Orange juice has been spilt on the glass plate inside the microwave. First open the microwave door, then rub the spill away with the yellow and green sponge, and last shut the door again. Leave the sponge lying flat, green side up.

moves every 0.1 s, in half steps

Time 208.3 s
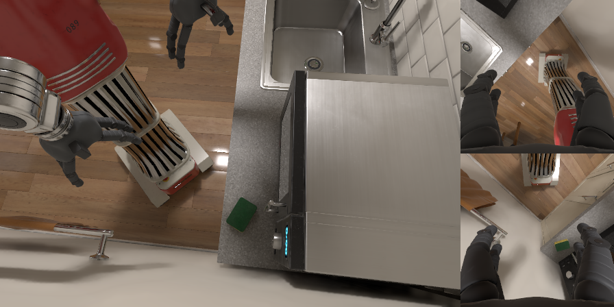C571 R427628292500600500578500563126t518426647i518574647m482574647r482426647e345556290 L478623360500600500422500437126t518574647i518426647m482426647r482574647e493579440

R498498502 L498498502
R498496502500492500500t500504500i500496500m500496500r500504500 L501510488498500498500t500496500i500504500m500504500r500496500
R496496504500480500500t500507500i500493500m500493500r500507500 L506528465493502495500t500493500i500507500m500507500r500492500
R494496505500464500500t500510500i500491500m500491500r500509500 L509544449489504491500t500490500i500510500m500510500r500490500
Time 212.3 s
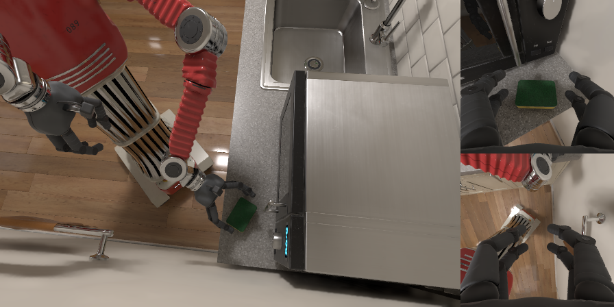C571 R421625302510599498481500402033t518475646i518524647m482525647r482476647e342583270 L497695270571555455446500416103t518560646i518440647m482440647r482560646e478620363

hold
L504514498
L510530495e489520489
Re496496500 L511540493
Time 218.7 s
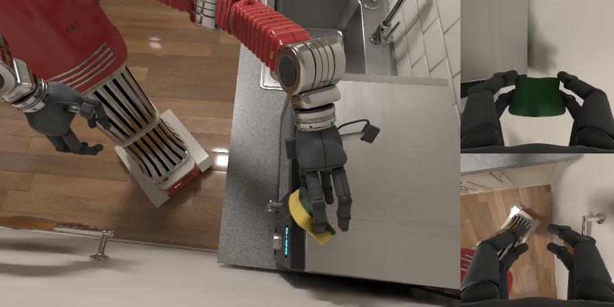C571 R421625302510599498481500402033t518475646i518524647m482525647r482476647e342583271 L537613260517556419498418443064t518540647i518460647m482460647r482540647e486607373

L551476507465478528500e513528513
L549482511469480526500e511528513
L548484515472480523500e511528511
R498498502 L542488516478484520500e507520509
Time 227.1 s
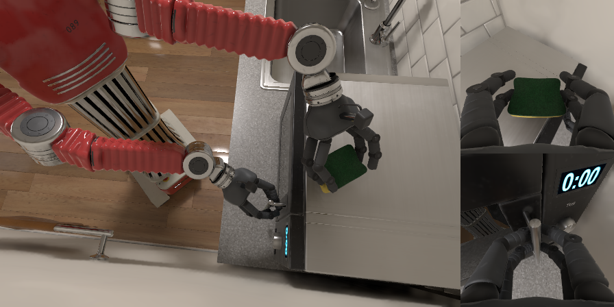C571 R520672269575552459452500412000t518494647i518507647m482510647r482488647e395624301 L550621279537563431412500453071t518544647i518456647m482455646r482544646e452587351

R459496512500502500500t500518489i500472482m500470482r500532482 Lr500494501
R438496519t500522486i500468477m500465477r500537477
R426496526500502500500t500515491i500478486m500475485r500526485
R419496535500504500500t501523485i500464474m500466475r500535475e443468442 Lm500507501r500493500
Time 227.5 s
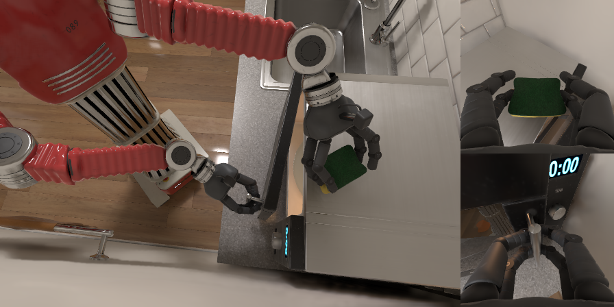C571 R508672271575551458451500413000t517497644i518507646m482503644r482495645e385619288 L550621279537563431412500453071t518544647i518456647m482456646r482545647e452587351

R410496546t501527480i500457464m500461467r500540466e446470447
R407494554500502502500 Lr500493499
R406494562502502504500r500541466 Lm500507500
R411496568502504504500i500457466
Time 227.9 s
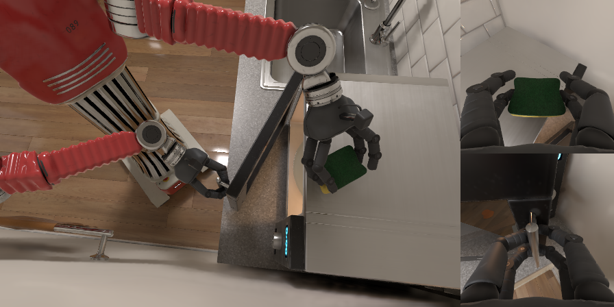C571 R486672283574550455447501415000t518498644i518506644m482502644r482493646e374615278 L550621279537563431412500453071t518544647i518456647m482456647r482544647e452587351

R415496573r500542465
R422496579500502504500e487486491 Lm500507499
R426496582501502506500t500528480r500543464e500484500
R433496588501502506500i500458467e511488507
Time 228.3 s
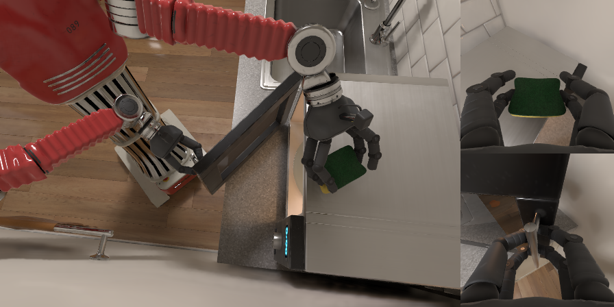C571 R470672299572549452444501417000t518497644i518505643m482501643r482493646e370614275 L550621279537563431412500453071t518544647i518456647m482457647r482544647e452587351

R437496591503502506500i500459468m500464469
R442496593503502506500 Lr500494499
R451496588503502506500t501526482i500462471m500466472r500540467
R462496575503502506500t501520487i500469480m500474480r500534475
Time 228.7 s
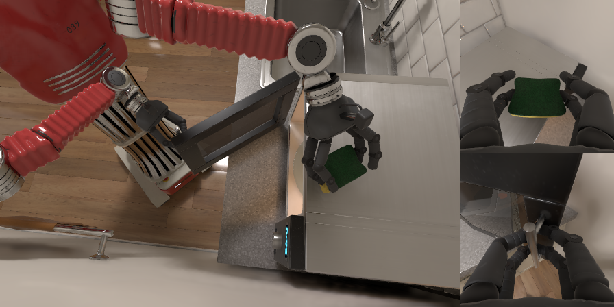C571 R458672318571549450442501419000t518496644i518505643m482501643r482492647e376615280 L550621279537563431412500453071t518544647i518456647m482457647r482544646e452587351

R472496559t500514491i500477487m500482487r500526483 Lm500505500
R481496544t500508495i500487493m500491493r500517489e525490523
R484496538502500504500t500501499i500497499m500500499r500507495e525474523 Lr500494500
R487496526t500500499i500499500m500502500r500505496e516470516
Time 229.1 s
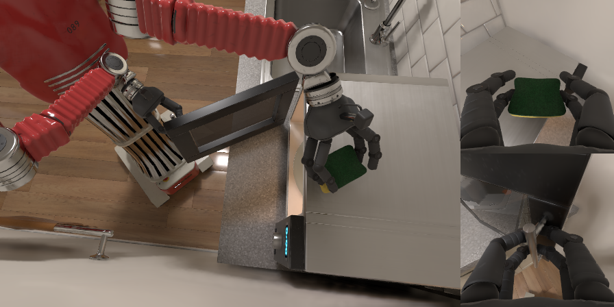C571 R455672327570550449441500419000t518493645i518504643m482503643r482490647e383614286 L550621279537563431412500453071t518544647i518456647m482456647r482544646e452587351

Rt500493500i500508502m500510501r500497498 Lm500505499
Rt500485501i500518503m500518503r500489500
R496498498t500484501i500521503m500518503r500487500
Rt500490501i500519503
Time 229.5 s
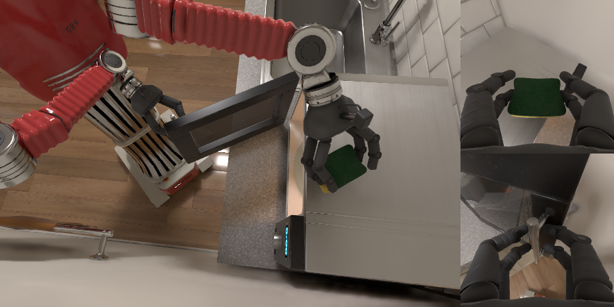C571 R454672328570551449441500419022t518479645i518517646m482518646r482481646e384612287 L550621279537563431412500453071t518544647i518456647m482456646r482544646e452587351

Rt500497501i500508501m500505501r500496500 Lm500506500
Ri500501501
Rt500501500i500498500r500501500
Rt500502500i500497500m500499500
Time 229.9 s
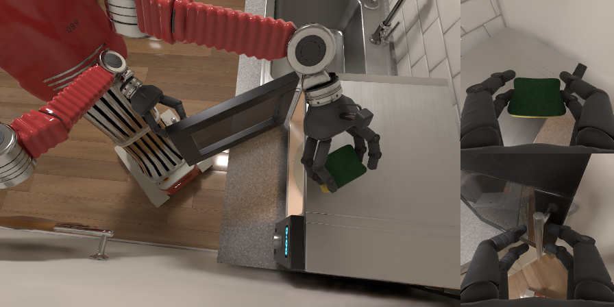C571 R454672327570551450441500419032t518476646i518524647m482523646r482477646e384612287 L550621279537563431412500453071t518544647i518456647m482456646r482544646e452587351

Rr500501500
Rr500501500 Lr500493501
R489494509e505484508
R468488524e515458523
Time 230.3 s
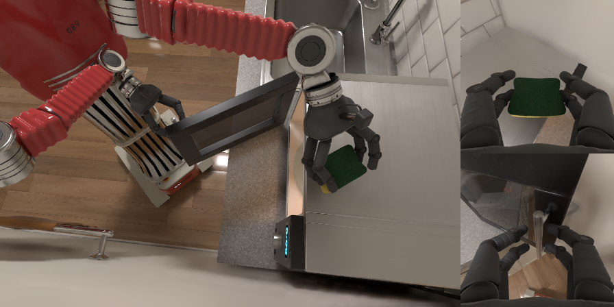C571 R453671329570551450441500419029t518478646i518522647m482522646r482478646e384610287 L550622279537563431412500453071t518544647i518456647m482456646r482544647e452587351

R450490523502496504500t500502500i500496499m500497500r500503500e503454514
R440498504505490508500t500504500i500494499m500496500r500505500e474466479 Lm500507501
R442506466507484513500i500495500m500496500e436464449 Lr500494499
R456500426510478519500t500504500i500496500m500496500r500505500e389444423
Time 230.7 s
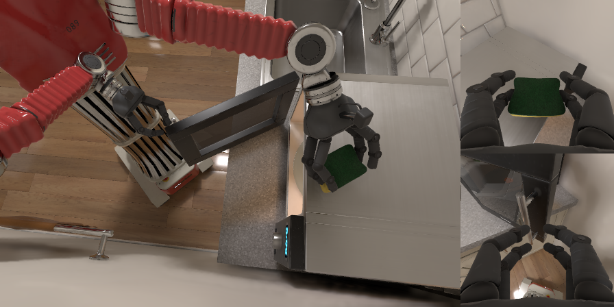C571 R442671328570556456447500415021t518481646i518518646m482519646r482482646e379601284 L550621279537563431412500453071t518544647i518456647m482456647r482544647e452587351

R476492404513476525500t500499500i500499500m500499500r500501500e361440420 Lm500507500
R501482399513480525500t500507498i500489496m500489496r500511496e371448441
R524472403510486521500t500500501i500499500m500499500r500501500e404452470
R542468405510492519500t500500501i500499500m500499500r500501500e441456492 Lm500507499
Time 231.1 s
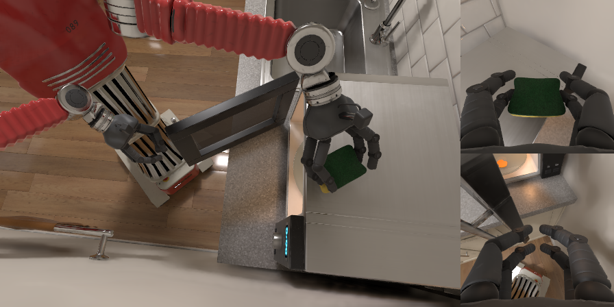C571 R443668304563572473461499408012t518485646i518512645m482513645r482488645e353590271 L550621279537563431412500453071t518544647i518456647m482456647r482544647e452587351

R555466414508496517500t500507497i500489496m500489496r500511496e479464506
R568462422508496517500t500501500i500502501m500502501r500498501e508466517
R577460447508496515500m500504502
R588456478505498512500
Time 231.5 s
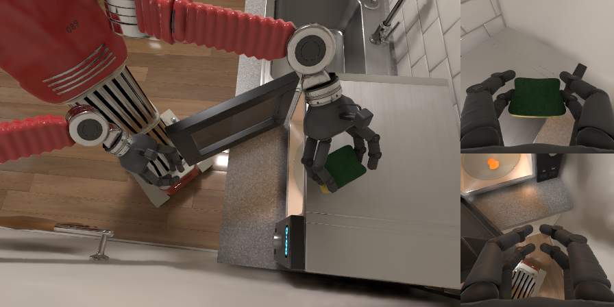C571 R458661290555581479463501407011t518486646i518513646m482513646r482487646e353583274 L550621279537563431412500453071t518544647i518456647m482457647r482544647e452587351

R591458508503500508500
R580466534500500504500
R547476547498498500500
R503486550497496494500 Lm500505499
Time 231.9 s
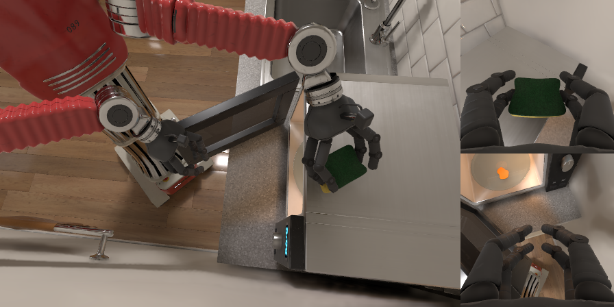C571 R472655297553583480464500407014t518485646i518515646m482515647r482486646e367582282 L550622279537563431412500453071t518544647i518456647m482457647r482544647e452587351

R470494554497496490500e487474505
R454498561497494488500 Lm500505500
R453498569495492487500
R454498577495492487500
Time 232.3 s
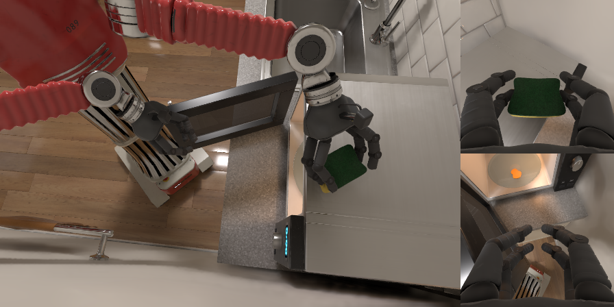C571 R464655310561577480468500405014t518485646i518515646m482515647r482486646e364577283 L550621279537563431412500453071t518544647i518456647m482455646r482544647e452587351

R456498579494492485500
R462498579496492484500e507496507
R470498574497494488500e515498512 Lm500507500
R477498569497494490500e522502514
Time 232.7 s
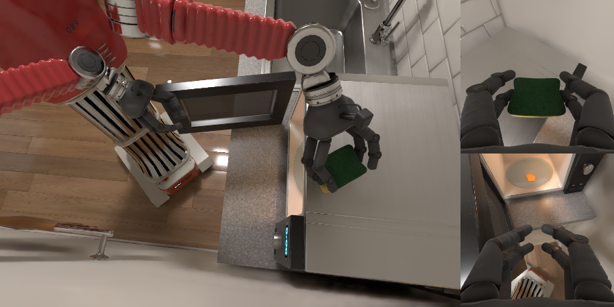C571 R457655324569570481473500404014t518485646i518515646m482515647r482486646e364576284 L550621279537563431412500453071t518544647i518456647m482455646r482544647e452587351

R481500564497494490500e526506513
R484498558497494490500e526506515
R487498552497494490500e526506515
R491500547499496492500e526506515 Lm500507500
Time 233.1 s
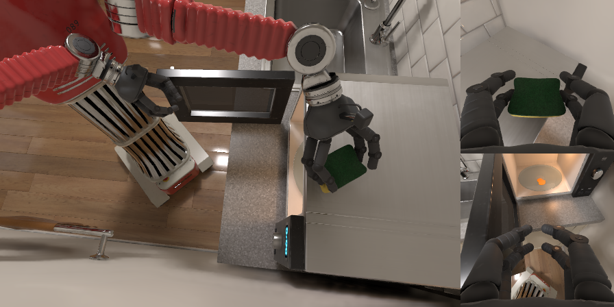C571 R454655338575564483478500403014t518485646i518515646m482515647r482486646e370577287 L550621279537563431412500453071t518544647i518456647m482456647r482544647e452587351

R493498543499496494500
R494498539497496494500 Lr500495499
R496498535497498494500
R495498533499498494500
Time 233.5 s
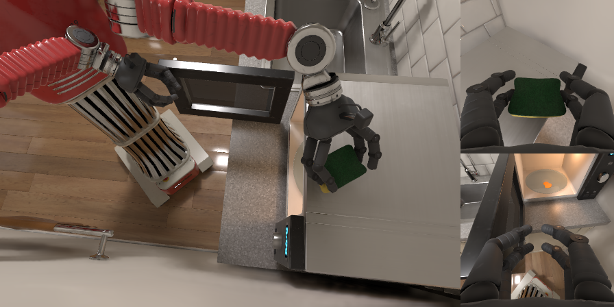C571 R453655346578560484480500402014t518485646i518515646m482515647r482486646e375578291 L550621279537563431412500453071t518544647i518456647m482456647r482545646e452587351

R497498528499498494500
R497498526500496496500 Lr500494500
R498498522500498496500
R498498514500498496500 Lr500493500
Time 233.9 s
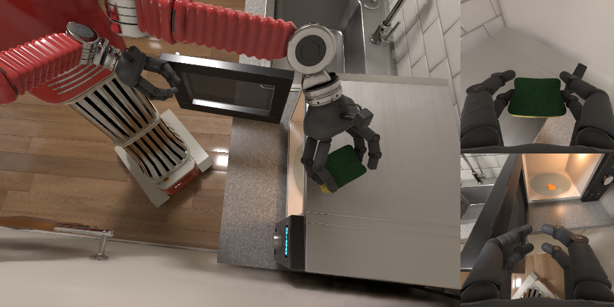C571 R452655351580558485481500402014t518485646i518515646m482515647r482486646e379580294 L550621279537563431412500453071t518544647i518456647m482456647r482545646e452587351

R497496492
R497492452500502498500e465492472
R497486420
R502480403498504498500 Lm500506500
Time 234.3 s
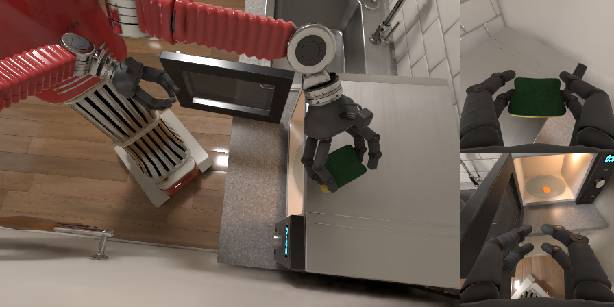C571 R452653339581556484481500402014t518485646i518515646m482515647r482485646e372579288 L550621279537563431412500453071t518544647i518456647m482456647r482544646e452587351

R507478397500506498500e426494450
R511476396500506500500e427492458
R513472394500506498500e430492465 Lr500493501
R515472396500506498500
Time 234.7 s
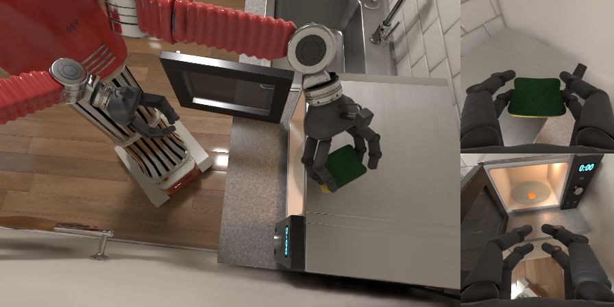C571 R455648316581555481476501403014t518485646i518515646m482515647r482485646e356577279 L550621279537563431412500453071t518544647i518456647m482456647r482544647e452587351

R515472398498506498500
R515470400498506498500e452494485 Lr500493500
R517468398500508498500e461492490
R519470397500508498500e469494493
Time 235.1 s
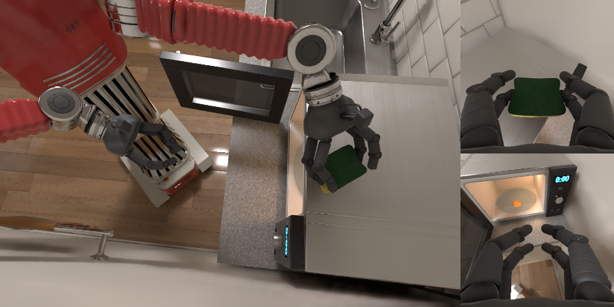C571 R459643296581555477472500404014t518485646i518515646m482515647r482485646e346576275 L550621279537563431412500453071t518544647i518456647m482456647r482544647e452587351

R517470400500508498500e475494497 Lr500493499
R518470406498506498500e484494500
R516474420498506498500e490494501
R510480443e496496500
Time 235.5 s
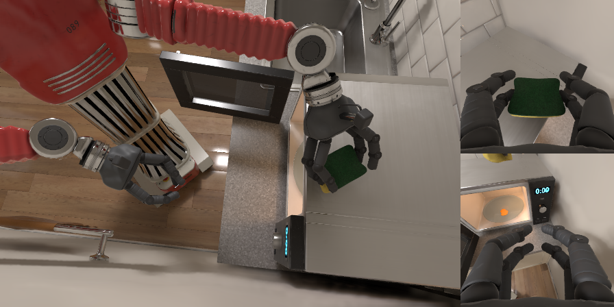C571 R463637274580553472467500406014t518485646i518515646m482515647r482485646e342575275 L550621279537563431412500453071t518544647i518456647m482456647r482543647e452587351

R505486469500502498500e498498500
R501492488 Lr500495500
R498498498500502500500
R498498502
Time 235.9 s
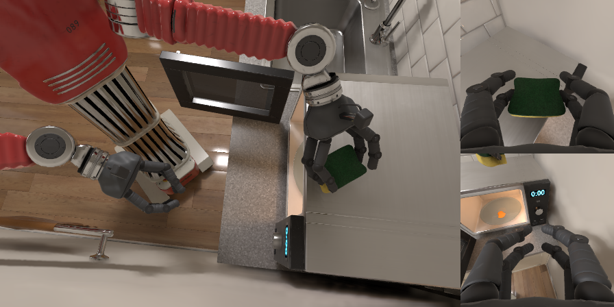C571 R464637271580553472466500406014t518485646i518515646m482515647r482485646e341574275 L550621279537563431412500453071t518544647i518456647m482456647r482544647e452587351

Lr500495499
L490498503502506500500
L472502503504518502500
L452510501508532503500
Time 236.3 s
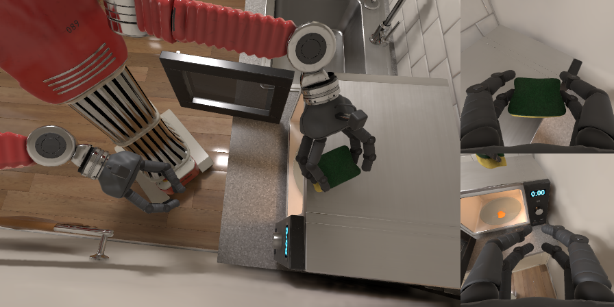C571 R464637271580553472466500406014t518485646i518515646m482515647r482485646e342574275 L546622279530565430408500461071t518544647i518456647m482456647r482544646e452587351

L434518501515546504500m500506499r500494500
L422524502517554504500
L418530503516556502500e506496503
L415538499516556502500m500506500
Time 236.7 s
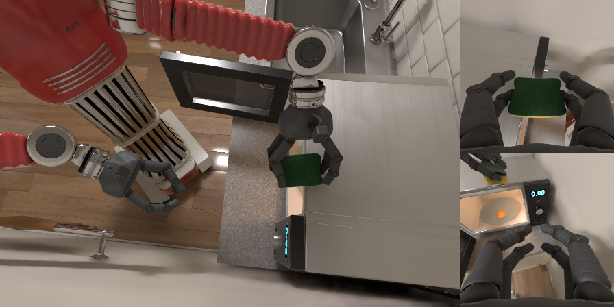C571 R464637271580553472466500406014t518485646i518515646m482515647r482485646e342574275 L528629279501573432400501499071t518544647i518456647m482456646r482545646e452586351

R498496502 L415548499516556500500
L421564498514552499500r500493500
L433572497508542499500
L451584497502526502500
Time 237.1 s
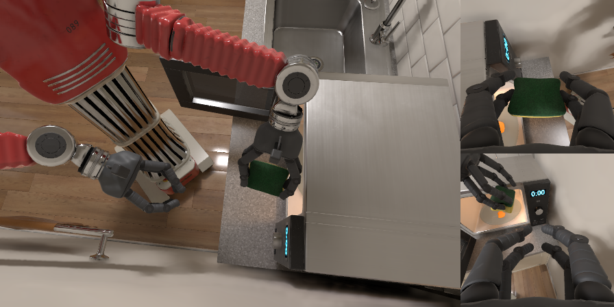C571 R464637271580553472466500406014t518485646i518515646m482515647r482485646e342574275 L512644278480579442406500533071t518544647i518456647m482456646r482544646e451591349

L474594497496510502500e492538485
L494602497492496503500e497538488
L512602501486482503500e501538490
L529594507482470504500e503538492
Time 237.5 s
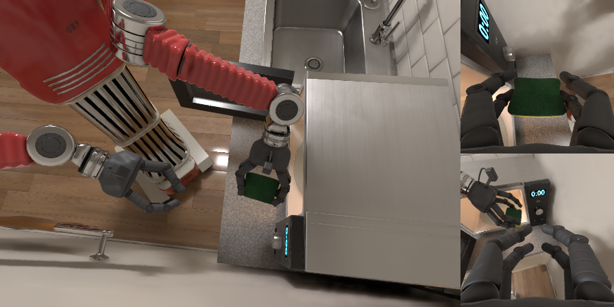C571 R464637271580553472466500406014t518485646i518515646m482515647r482485646e342574275 L512667278482573434404500527071t518544647i518456647m482456646r482544646e450599346

L542590516480458504500e501534494
L551578523480450502500r500493501e506526495
L557568528480446500500e504526496
L564558531480444498500
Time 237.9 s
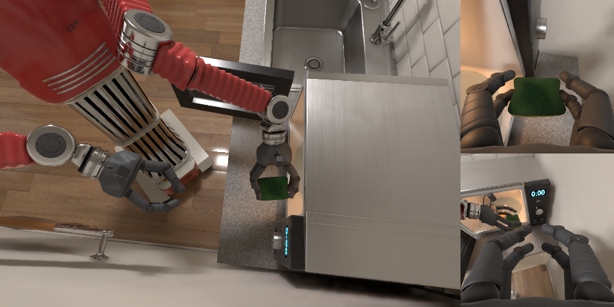C571 R464636271580553472466500406014t518485646i518515646m482515647r482485646e342574275 L525683282508562422400500490071t518544647i518456647m482456646r482544647e451606345

L564548531479444496500
L558534530483450496500m500507501
L545524523487462495500r500494499
L528510515491474495500
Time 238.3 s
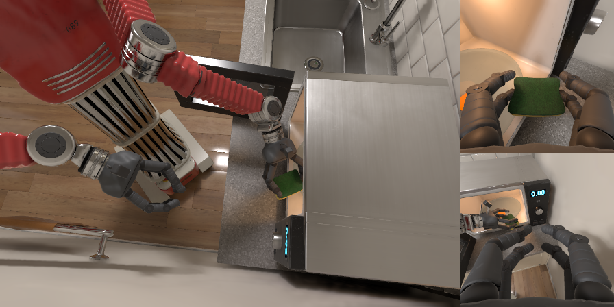C571 R464636271580553472466500406014t518485646i518515646m482515647r482485646e342574275 L537691287535553423409500459071t518544647i518456647m482456647r482544647e451611344

L511504509m500507500
hold
Lm500507499
Lr500494499
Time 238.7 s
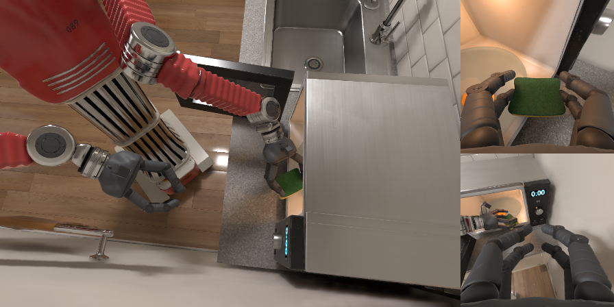C571 R464636271580553472466500406014t518485646i518515646m482515647r482485646e342574275 L538691288538552423410500456071t518544647i518456647m482456647r482544647e450612344

hold
L498494500m500506499
hold
L498496500
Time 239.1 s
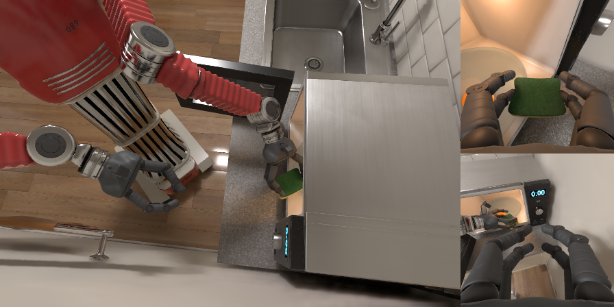C571 R464636271580553472466500406014t518485646i518515646m482515647r482485646e342574275 L538691288538552423410500456071t518544647i518456647m482457646r482544646e450612344

L498496500m500505500
Lr500494500
hold
L500496502500498500500
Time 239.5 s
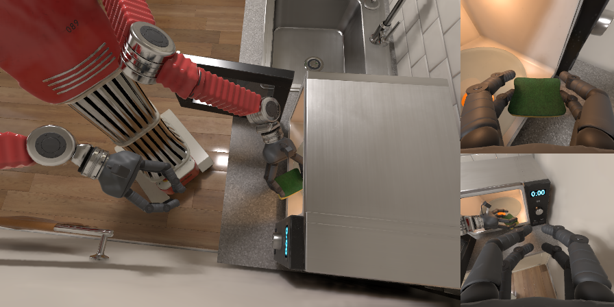C571 R464636271580553472466500406014t518485646i518515646m482515647r482485646e342574275 L538691288538552423410500456071t518544647i518456647m482456647r482544646e450612344

L515496510498488500500
L536494520498476498500e506496503
L562494532498462496500
L583494539496448496500
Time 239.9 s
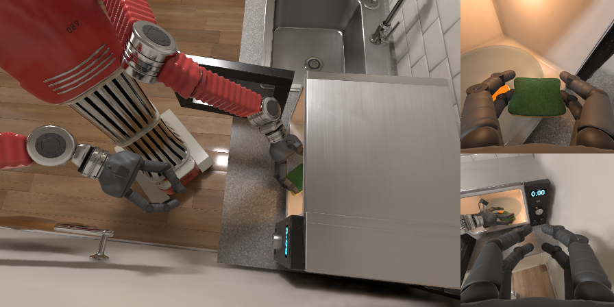C571 R464636271580553472466500406014t518485646i518515646m482515647r482485646e342574275 L548690293554550432422500438071t518544647i518456647m482456647r482544646e451612344

L591498544495442494500
L593502546495440494500
L566520533496458496500
L534536516498478498500t500499500i500501500m500503500r500496500
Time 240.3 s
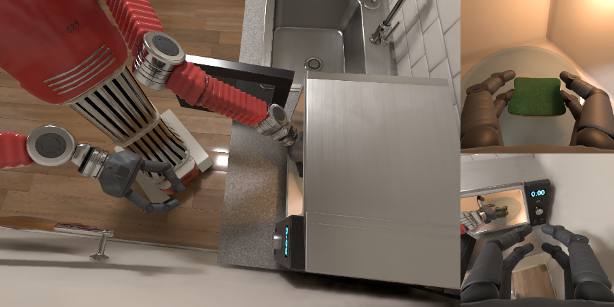C571 R464636271580553472466500406014t518485646i518515646m482515647r482485646e342574275 L565692300575547453447499415071t518544647i518456647m482456647r482544646e454620345

L513530507500490498500t500497500i500504500m500505500r500495500
Lt500489499i500515499m500516499r500484499
L498502502t500498500i500502500m500501500r500499500
L502502504m500503500r500496500
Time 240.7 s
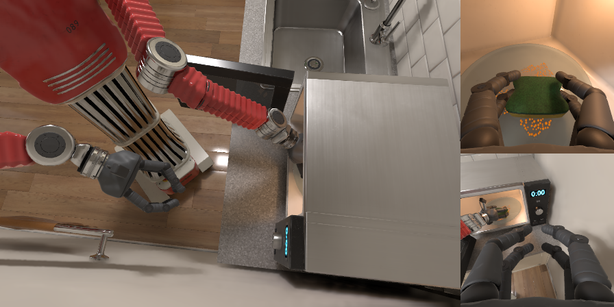C571 R464636271580553472466500406014t518485646i518515646m482515647r482485646e342574275 L567696301577546456450500413056t518537646i518465646m482457647r482544646e454625346

L519502510500494500500i500494500
L540500516500488500500m500505500r500493500
L551500521502484500500m500506500r500492501
L553502522502484500500m500507500r500491501
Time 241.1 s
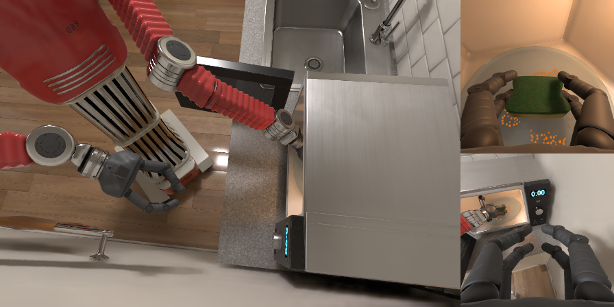C571 R464636271580553472466500406014t518485646i518515646m482515647r482485646e342574275 L575696304581546463459500409065t518541647i518459646m482455646r482546647e459628349

L523500528500488500500m500508500r500490500
L492500537500490500500m500508500r500489500
L474498543500492498500m500508500r500489500
L472498541500494498500m500508500r500488500
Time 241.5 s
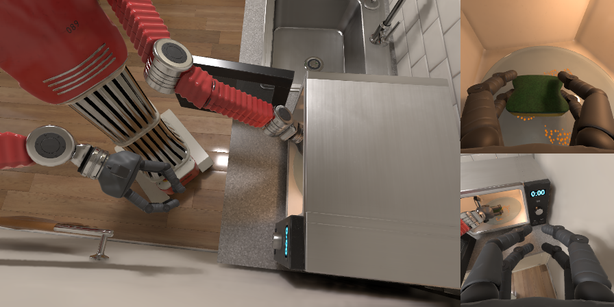C571 R464636271580553472466500406014t518485646i518515646m482515647r482485646e342574275 L574696312583546469465500406065t518541647i518459646m482457647r482544647e457628348

L486500520500498500500r500488499
L505500491500502500500m500509499r500488499
L514500478500504500500
L512500477500506500500m500510499r500490499
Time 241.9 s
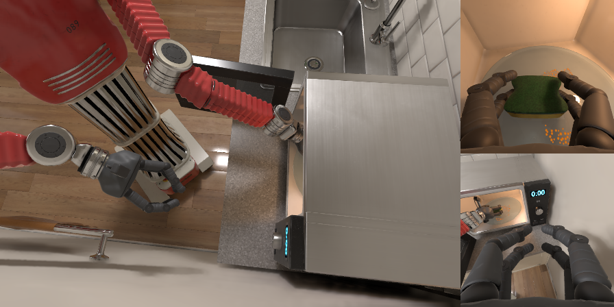C571 R464636271580553472466500406014t518485646i518515646m482515647r482485646e342574275 L575696310583546468464500407065t518541647i518459646m482457646r482541646e457629348

L491500491
L465498510502504500500m500510500e474478485
L444496522503504508500e468452479
L435496529506504515500m500510500e474434483
